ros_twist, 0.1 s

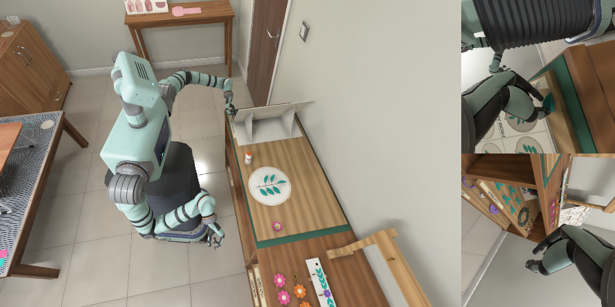R 334 -345 62, -27 -72 -64, 95 -30 -7, 7, tips 13 26 104, 13 53 105, 5 37 62. L 380 490 25, 69 -33 -65, 46 89 4, 7, tips 13 -26 104, 13 -52 105, 5 -37 63. Base. Camera 410 -517 1065, -3 55 -83, 100 7 1

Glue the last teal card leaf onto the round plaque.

right_twist: {linear: {x: -0.005, y: -0.001, z: 0.001}, angular: {x: 0.00, y: 0.00, z: 0.00}}
right_gripper: {position: 0.007}
right_thumb: {thumb_x: 0.000, thumb_y: 0.000, thumb_z: 0.000}
right_index: {index_x: 0.000, index_y: 0.000, index_z: 0.000}
right_middle: {middle_x: 0.000, middle_y: 0.000, middle_z: 0.000}
left_twist: {linear: {x: 0.012, y: 0.001, z: -0.009}, angular: {x: 0.00, y: 0.00, z: 0.00}}
left_gripper: {position: 0.007}
left_thumb: {thumb_x: 0.000, thumb_y: 0.000, thumb_z: 0.000}
left_index: {index_x: 0.000, index_y: 0.000, index_z: 0.000}
left_middle: {middle_x: 0.000, middle_y: 0.000, middle_z: 0.000}
cmd_vel: {linear: {x: 0.000, y: 0.000}, angular: {z: 0.00}}
